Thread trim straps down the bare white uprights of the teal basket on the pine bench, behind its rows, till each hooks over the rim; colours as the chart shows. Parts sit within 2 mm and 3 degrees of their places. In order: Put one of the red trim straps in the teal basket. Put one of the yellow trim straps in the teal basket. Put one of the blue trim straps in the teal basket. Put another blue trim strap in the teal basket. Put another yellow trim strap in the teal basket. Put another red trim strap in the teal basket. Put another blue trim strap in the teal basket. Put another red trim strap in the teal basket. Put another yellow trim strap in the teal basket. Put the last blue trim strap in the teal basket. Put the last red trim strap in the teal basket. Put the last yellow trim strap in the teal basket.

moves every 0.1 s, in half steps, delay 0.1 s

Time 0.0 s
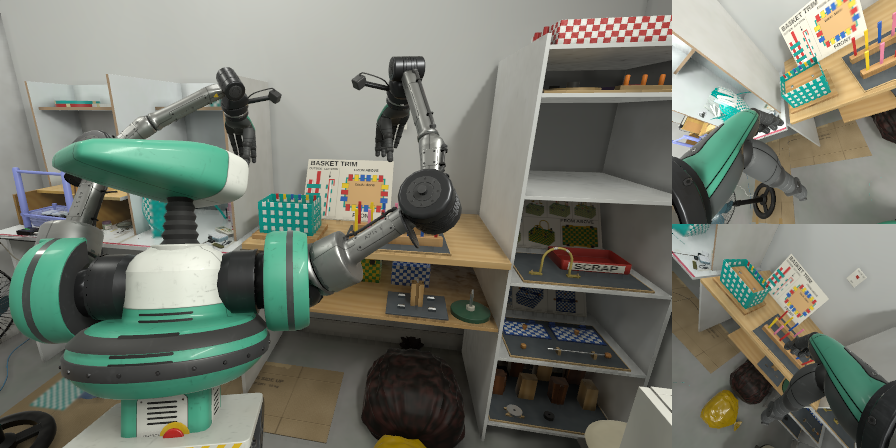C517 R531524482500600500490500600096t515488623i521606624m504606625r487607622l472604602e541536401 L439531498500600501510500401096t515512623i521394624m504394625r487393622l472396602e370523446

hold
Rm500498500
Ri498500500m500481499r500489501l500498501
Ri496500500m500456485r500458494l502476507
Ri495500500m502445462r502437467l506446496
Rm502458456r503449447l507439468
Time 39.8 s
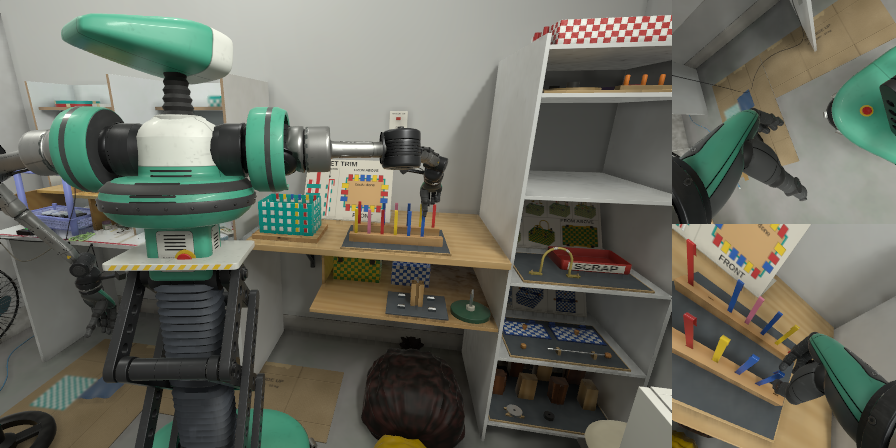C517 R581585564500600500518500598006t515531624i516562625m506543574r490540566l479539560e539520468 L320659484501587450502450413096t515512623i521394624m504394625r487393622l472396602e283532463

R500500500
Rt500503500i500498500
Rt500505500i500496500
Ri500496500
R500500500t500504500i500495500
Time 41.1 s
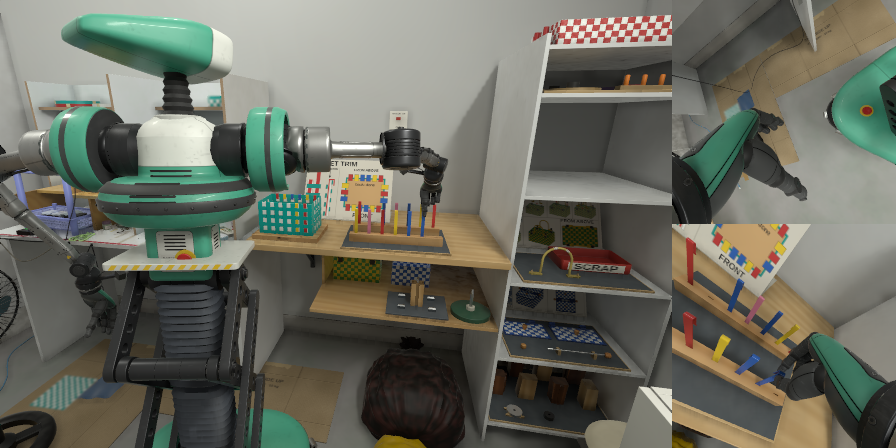C517 R581586564500600500518500598000t515538624i517555625m506543571r490540563l479539557e539520468 L320659484501587450502450413096t515512623i521394624m504394625r487393622l472396602e283532463

Rm500500497
Rm500500497r500500497
Rm500500497r500500497l500500498
R500494500
R500470500m500500497r500501498l500500498
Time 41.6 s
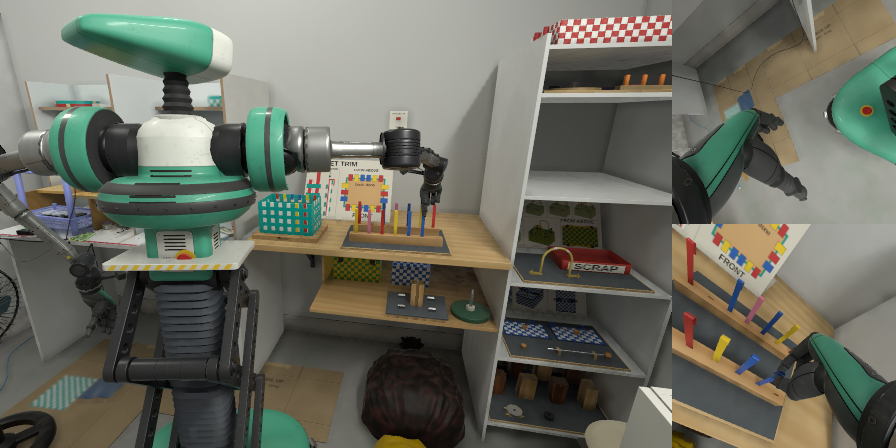C517 R581586564500600500518500598000t515538624i517555625m506544567r491540560l479539554e539520468 L320659484501587450502450413096t515512623i521394624m504394625r487393622l472396602e283532463

R500442500
R500416500
R498398499t502511497m500501498r499501499l500501499
R496390500500502500500
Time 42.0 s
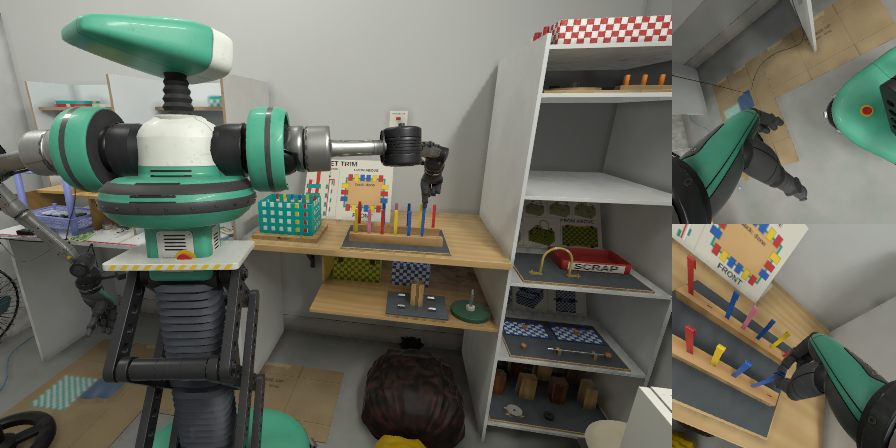C517 R581575564500600500518500598000t515538624i517555625m506544564r491541558l479539552e539518467 L320659484501587450502450413096t515512623i521394624m504394625r487393622l472396602e283532463

R488390500
R467400504500502500500r500501499l500501499
R442416507502502501500
R417442510
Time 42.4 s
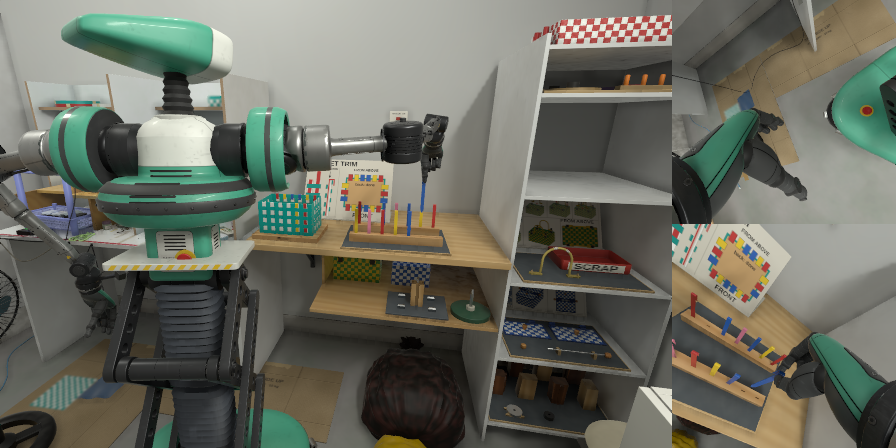C517 R578552564500600500519499598000t515538624i517556625m506545563r490541557l478541552e539515465 L320659484501587450502450413096t515512623i521394624m504394625r487393622l472396602e283532463

R398468513500502500500
R391488514
R390498513502502501500
R388502514
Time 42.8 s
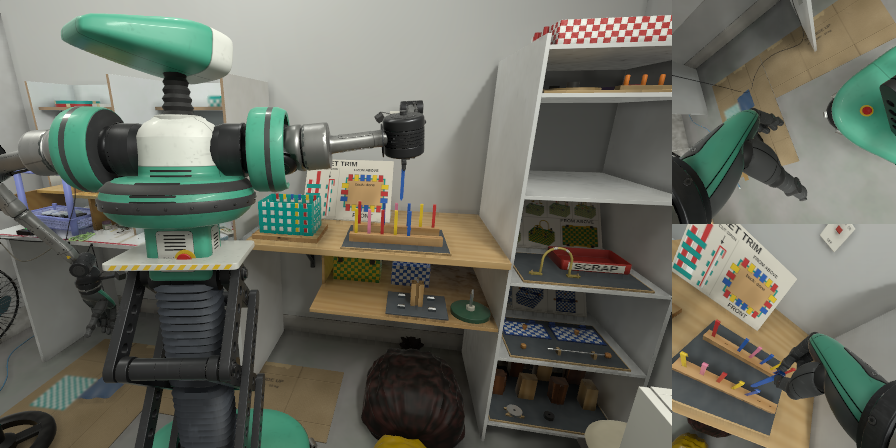C517 R560544566501600501521499598000t515538624i517556625m506545563r490542556l478541551e539511461 L319659484501587450502450413096t515512623i521394624m504394625r487393622l472396602e283532463

R388500514
R388500514499502502500
R390500513502502501500
R390500513502502501500
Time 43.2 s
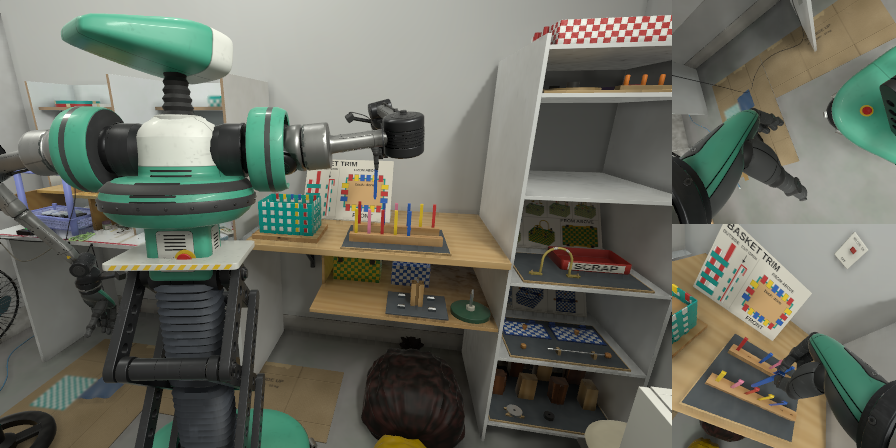C517 R537543569501600502522498598000t515538624i517556625m506545563r490542556l478541551e539511462 L320659484501587450502450413096t515512623i521394624m504394625r487393622l472396602e283532463

R391498514
R390500516500502500500e494552569
R390500516e484552577
R388498514502502501500e475552583
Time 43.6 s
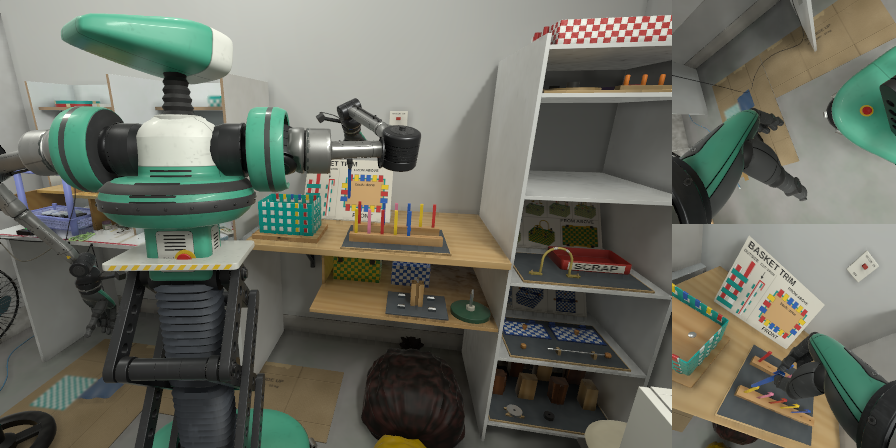C517 R510544572501600502524497597000t515538624i517556625m506545563r490542556l478541551e538521473 L320659484501587450502450413096t515512623i521394624m504394625r487393622l472396602e283532463

R390502513
R390500513500502500500
R388500514500502500500
R388500514t503511496r500501499l500501500
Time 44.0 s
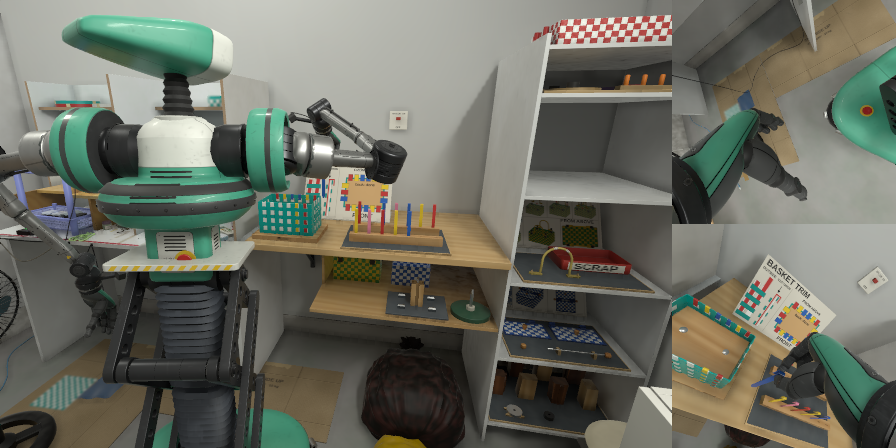C517 R486544576500600503525497597000t515538624i517556625m506545563r490542556l478541551e531531491 L319659484501587450502450413096t515512623i521394624m504394625r487393622l472396602e283532463

R391500514501502498500
R399504512
R415510509502502501500
R442516507
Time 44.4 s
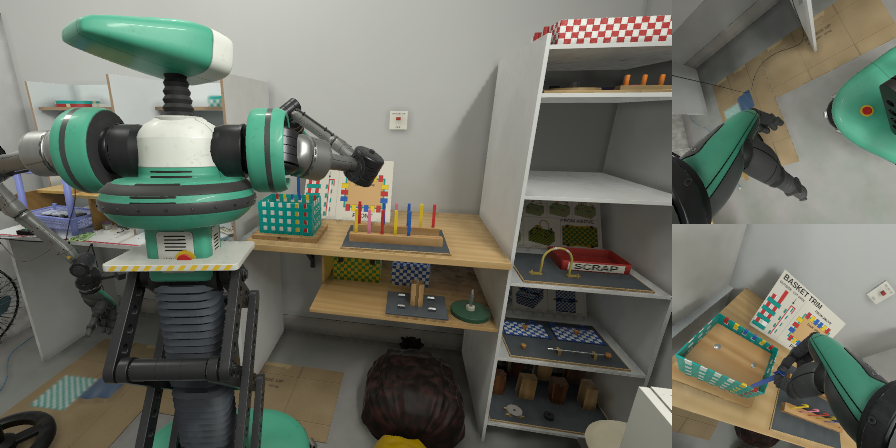C517 R462544579501600504527496596000t516539624i517556625m506545563r490543556l478542551e518536509 L319659484501587450502450413096t515512623i521394624m504394625r487393622l472396602e283532463

R467518504
R486514501
hold
hold
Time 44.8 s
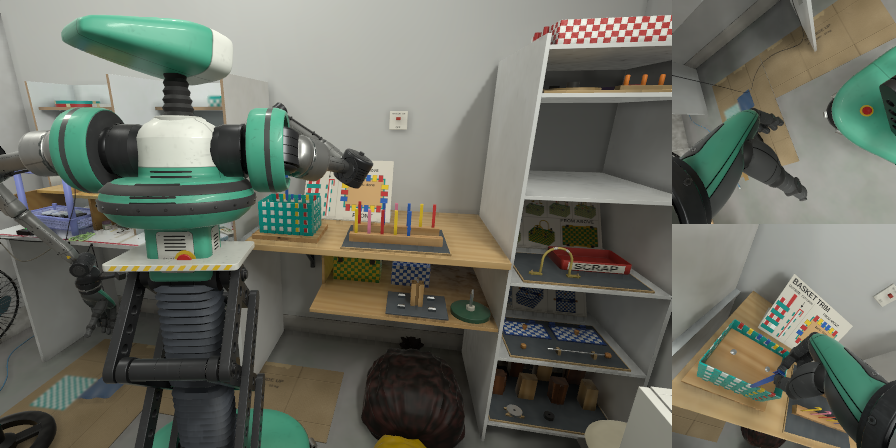C517 R454547580501600504527496596000t516539624i517556625m506545563r490543556l478542551e512538514 L319660484501587450502450413096t515512623i521394624m504394625r487393622l472396602e283532463

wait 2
R501508498499498497500
R501516498499496495500
R500518500
R501518503
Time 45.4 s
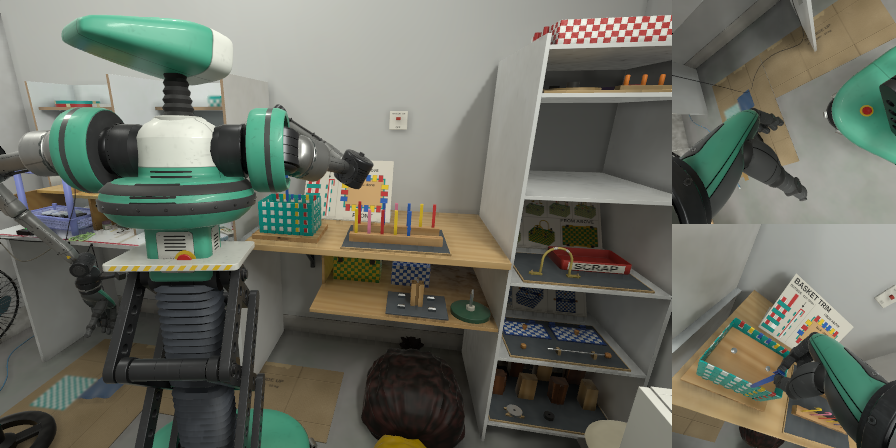C517 R454549580503600504526495597000t516539624i517556625m506545563r490543556l478542551e512539514 L319659484501587450502450413096t515512623i521394624m504394625r487393622l472396602e283532463

R503514507e503498495
R503510511
R503508511
R500514507
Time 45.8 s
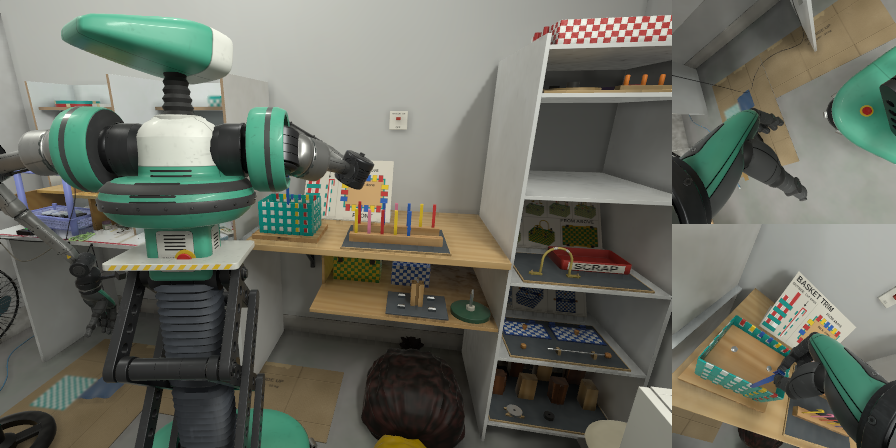C517 R454552581503600504526495597000t516539624i517556625m506545563r490543556l478542551e513539513 L320659484501587450502450413096t515512623i521394624m504394625r487393622l472396602e283532463

R500518504
R500524500
R500536496
R500546493
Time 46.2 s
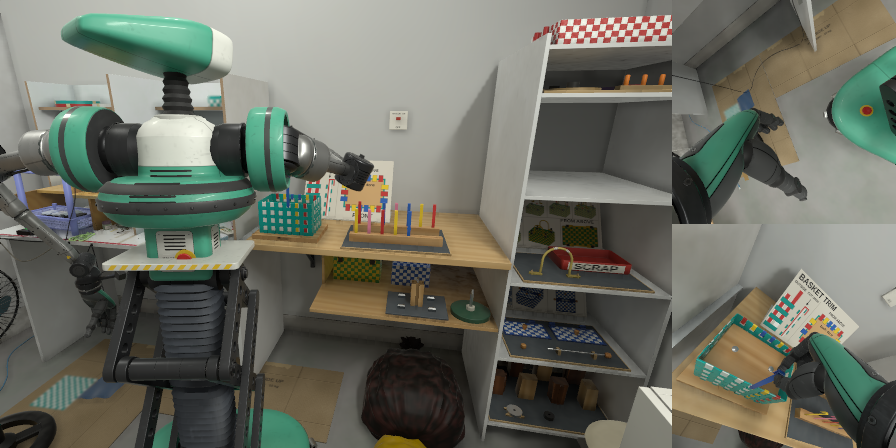C517 R454556582503600504525496597000t516539624i517556625m506545563r490543556l478542551e513541512 L319660484501587450502450413096t515512623i521394624m504394625r487393622l472396602e283532463

R499558495
R499564497
R502562501
R501556503
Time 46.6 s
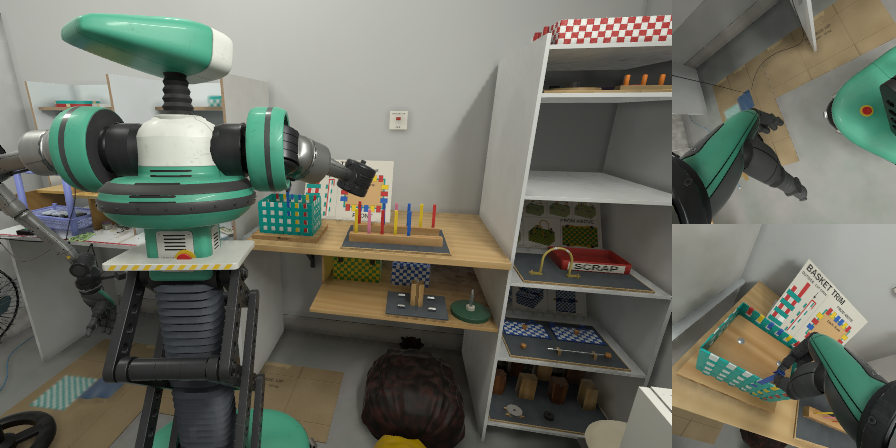C517 R454568581503600504525496597000t516539624i517556625m506545563r490543556l478542551e514545509 L320659484501587450502450413096t515512623i521394624m504394625r487393622l472396602e283532463

R501548503
R500538500
R502528501500500500500e503502495
R501522503
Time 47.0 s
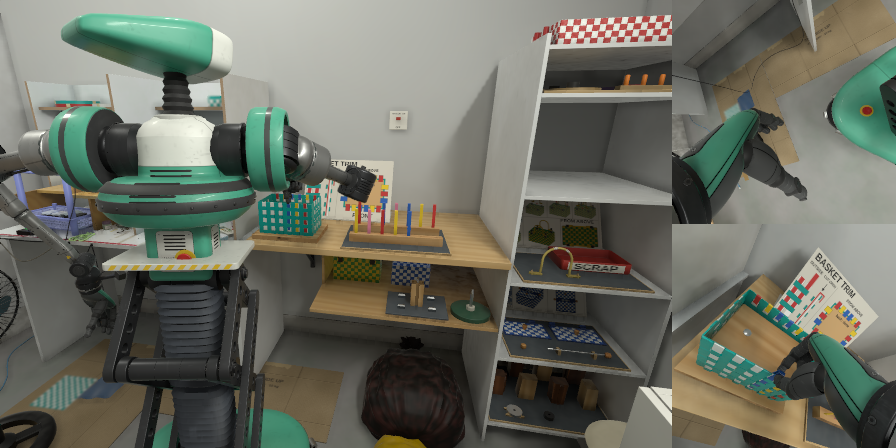C517 R454579581503600504525496597000t516538624i517556625m506545563r490543556l478542551e515549506 L319659484501587450502450413096t515512623i521394624m504394625r487393622l472396602e283532463

R500514504
R500510504
hold
hold
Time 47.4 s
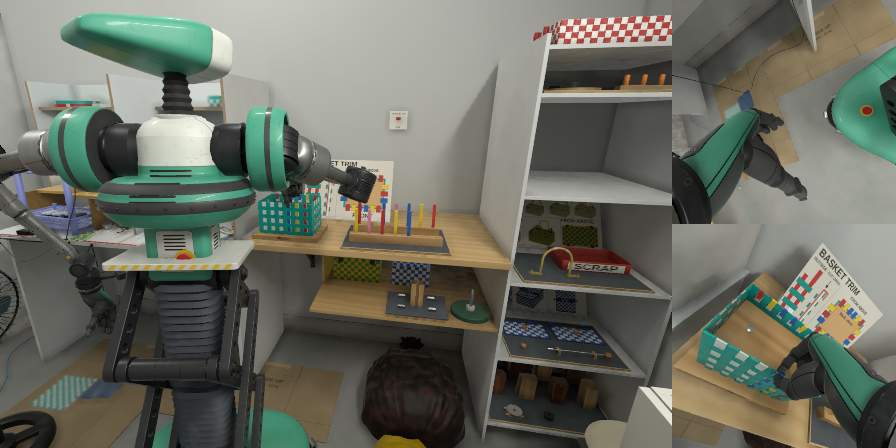C517 R454582582503600504525496597000t516538624i517555625m506545563r490543556l478542551e515549506 L319659484501587450502450413096t515512623i521394624m504394625r487393622l472396602e283532463

Rt501509497i500494498
Rt500503499i500498499
Rt500499500i500501500
Ri500501500
Rt500499500i500502500
Rt501499500i500503500
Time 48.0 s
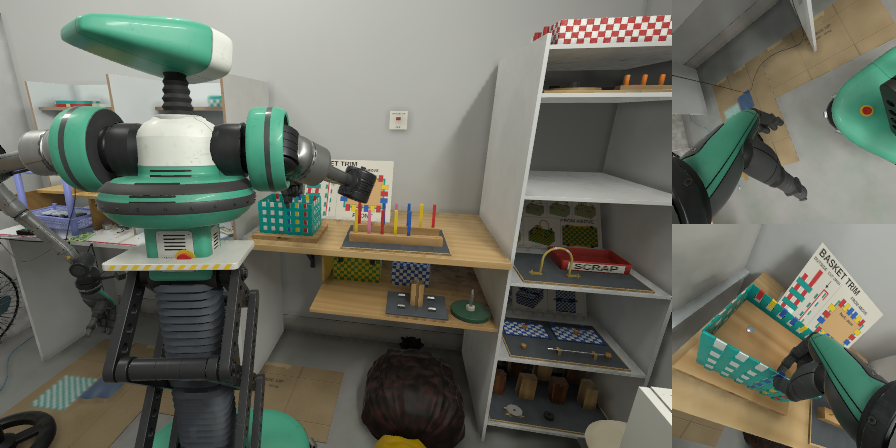C517 R454583582503600504525496597000t516535625i517556625m506545563r490543556l478542551e515549506 L319660484501587450502450413096t515512623i521394624m504394625r487393622l472396602e283532463

Rt501497500i500504500
hold
hold
Rt499499500i499502501m500499504r500499504l501498502
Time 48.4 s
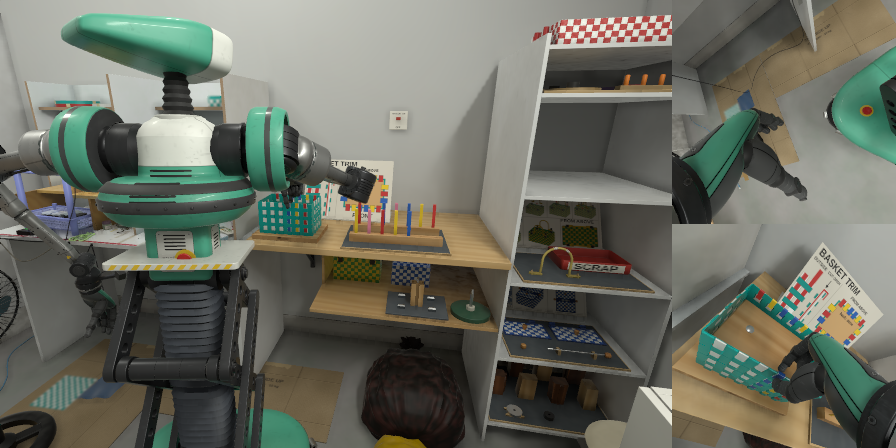C517 R454583582503600504525496597005t517532625i517559625m506545563r490543556l478542551e515549506 L320659484501587450502450413096t515512623i521394624m504394625r487393622l472396602e283532463

Rl500499503
Ri499502500m500499508r500498507l501498506
Rr500499504l500499504
hold
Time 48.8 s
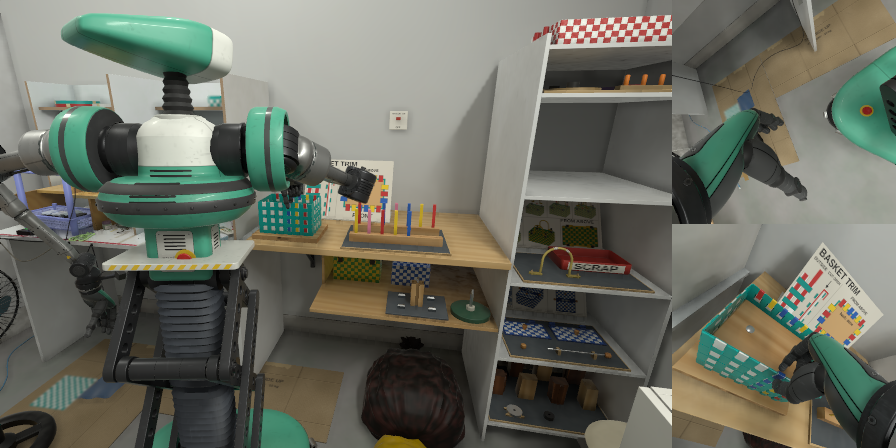C517 R454583582503600504525496597006t516532625i516562625m506543569r490541561l478540555e515549506 L319659484501587450502450413096t515512623i521394624m504394625r487393622l472396602e283532463

R500496500m500500502r500500502l500500502
R503476499t499500500m500500502r500499503
R509456501m500500502r500500502
R535450507m500500502r500500502l500500501
